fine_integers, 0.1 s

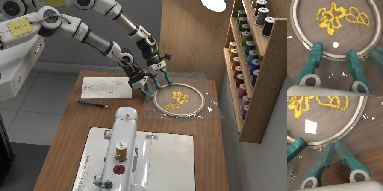R 606 59 18, 54 -10 -84, -19 -98 0, 0. L 662 136 26, 48 -53 -70, -75 -66 0, 46. Camera 647 -1029 917, -5 77 -64, 100 9 3
60555,5864,1838,29460,-2761,8821,0,66153,13590,2568,24038,-10795,10136,4567

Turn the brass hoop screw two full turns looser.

60456,5905,1195,29456,-2762,8756,0,66025,13593,1683,24105,-10835,9978,4558
